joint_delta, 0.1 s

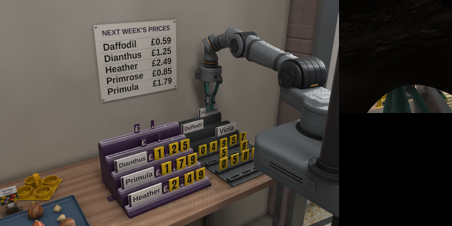R joints 24 -16 72 34 -25 87 -64, 723 -137 125, 2 0 -100, 50 -87 1, 12. Torso joints 823. Base. Camera -351 717 623, 80 -48 -36, -52 -86 -2

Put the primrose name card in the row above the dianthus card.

R499501496500498504499488 B500500500
